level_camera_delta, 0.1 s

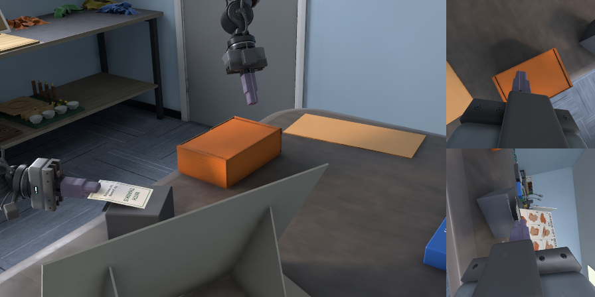R -275 538 967, 99 9 -12, 9 -100 -1, 0. L 59 464 1272, 16 85 -51, -96 0 -29, 0. Base. Camera 631, -1 42 91, 100 3 0

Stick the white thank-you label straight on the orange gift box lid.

R488478501500500500499 L499500500 B500500500
